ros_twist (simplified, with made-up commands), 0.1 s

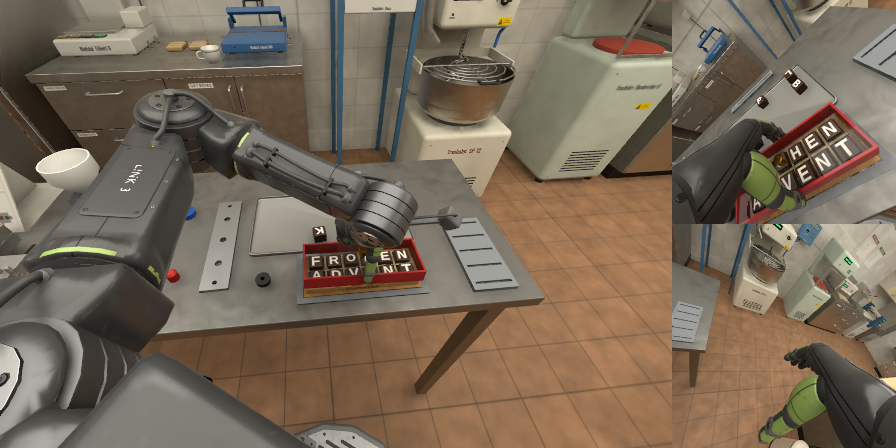R 391 -412 348, 0 0 -100, 100 0 0, 96, tips 15 -12 123, 21 106 124, 4 106 125, -13 107 122, -28 104 102. L 409 134 50, -10 0 -100, -84 -54 8, 86, tips 15 1 124, 24 -99 125, 6 -99 125, -10 -43 55, -22 -41 51. Base. Head 27 47. Camera 94 34 490, 61 31 -73, 45 -89 0

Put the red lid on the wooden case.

right_twist: {linear: {x: 0.000, y: 0.000, z: 0.000}, angular: {x: 0.00, y: 0.00, z: 0.00}}
right_gripper: {position: 0.096}
right_thumb: {thumb_x: 0.000, thumb_y: 0.000, thumb_z: 0.000}
right_index: {index_x: 0.000, index_y: 0.000, index_z: 0.000}
right_middle: {middle_x: 0.000, middle_y: 0.000, middle_z: 0.000}
right_ring: {ring_x: 0.000, ring_y: 0.000, ring_z: 0.000}
right_little: {little_x: 0.000, little_y: 0.000, little_z: 0.000}
left_twist: {linear: {x: -0.015, y: -0.001, z: -0.015}, angular: {x: 0.00, y: -0.09, z: 0.00}}
left_gripper: {position: 0.071}
left_thumb: {thumb_x: 0.000, thumb_y: 0.000, thumb_z: 0.000}
left_index: {index_x: 0.000, index_y: 0.000, index_z: 0.000}
left_middle: {middle_x: 0.000, middle_y: 0.000, middle_z: 0.000}
left_ring: {ring_x: 0.000, ring_y: 0.000, ring_z: 0.000}
left_little: {little_x: 0.000, little_y: 0.000, little_z: 0.000}
cmd_vel: {linear: {x: 0.000, y: 0.000}, angular: {z: 0.00}}
head: {pan: 0.00, tilt: 0.00}
